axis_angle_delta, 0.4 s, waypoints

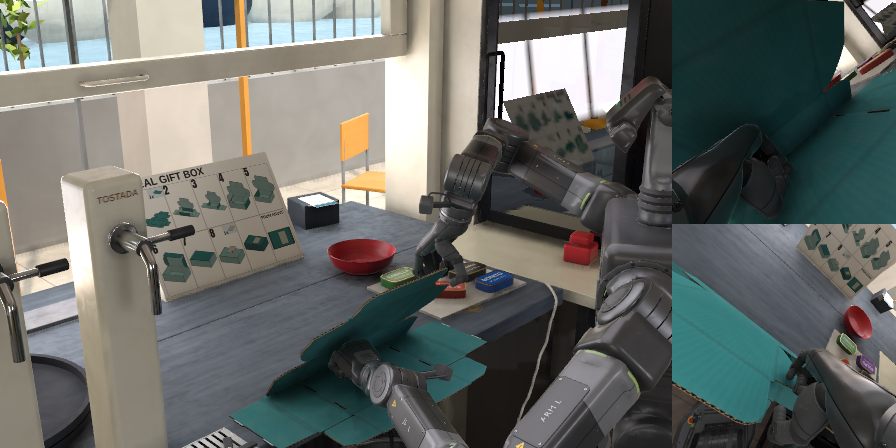R 340 -58 157, -30 16 -94, 83 -44 -34, 24, tips 16 20 107, 16 74 108, 6 44 75, -10 40 66, -21 39 59. L 483 58 11, 43 -47 -78, -52 58 -63, 0, tips 21 -44 80, 17 -49 125, 6 -43 75, -10 -40 66, -22 -39 60. Base. Camera 84 1285 729, 31 -90 -31, -95 -32 -2

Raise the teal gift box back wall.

right position: 0.3 0.0 -0.2; rotation: 0.50 0.84 0.19 0.1; gripper: 2.4; thumb: 0.0 -0.1 0.0; index: 0.0 0.0 -0.1; middle: 0.0 0.0 0.0; ring: 0.0 0.0 0.0; little: 0.0 0.0 0.0
left position: 0.0 0.0 -1.0; rotation: 0.59 0.80 0.11 1.0; thumb: 0.1 0.0 0.0; index: 0.1 1.0 -0.3; middle: 0.0 0.0 0.0; ring: 0.0 0.0 -0.1; little: 0.0 0.0 0.0
base: 0.0 0.0 0.0
